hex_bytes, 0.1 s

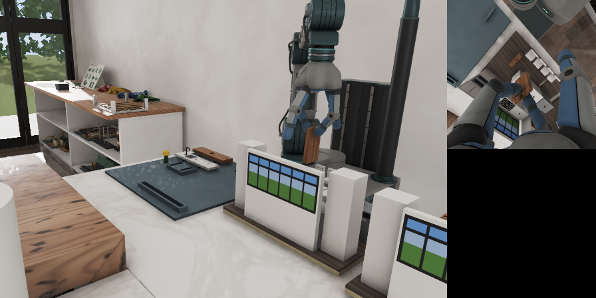R 224 189 850, 0 100 0, 64 1 -76, 7, tips 0 -12 157, 98 0 156, 0 13 157, -98 0 155. Base. Camera 404, 1 28 96, 100 -3 0

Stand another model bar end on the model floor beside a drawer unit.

83892D81E800800800FFF800800800800800800800800800800800800800800800
